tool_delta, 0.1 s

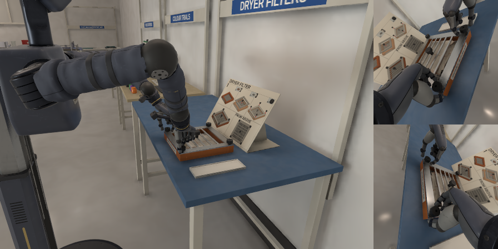R -21 470 952, 0 100 0, 21 0 98, 22, tips 16 21 124, 15 73 125, 6 43 74, -10 40 66, -21 39 60. L -98 469 1169, 0 100 0, -96 0 29, 22, tips 15 -21 124, 15 -72 125, 6 -43 74, -10 -40 66, -22 -39 59. Base. Camera 1388, 0 36 93, 100 0 0

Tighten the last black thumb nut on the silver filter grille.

R498502499500500490501t500500500i500500500m500500500r500500499l500500500 L500500499500500489501t501500500i500500500m500500500r500500500l500500500 B500500500
